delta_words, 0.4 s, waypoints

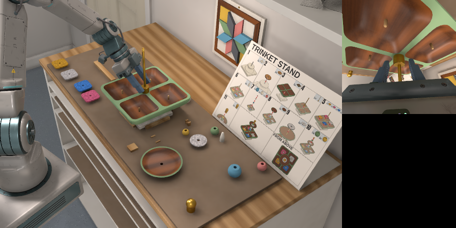R -96 862 1166, 54 81 -20, 35 0 94, 46. Base. Camera 995, 0 65 76, 100 0 0

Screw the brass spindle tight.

R left 1 down 5 away 1 ccw 3 B500500500
